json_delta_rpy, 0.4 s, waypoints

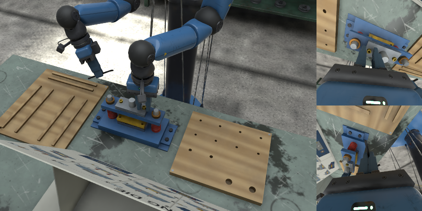R 399 -244 128, 12 37 -92, -93 -28 -23, 5. L 509 -42 120, 0 0 -100, 5 -100 0, 21. Base. Camera 1112 138 842, -64 -14 -75, -22 98 1

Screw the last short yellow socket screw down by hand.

{"right": {"position": {"x": -0.2, "y": 0.0, "z": 0.1}, "grip": 0.00}, "left": {"position": {"x": -0.5, "y": -0.4, "z": 0.2}, "rotation": {"roll": 0.0, "pitch": 0.0, "yaw": 50.8}}, "base": {"forward": 0.2, "left": 0.0, "turn_left": 0.0}}
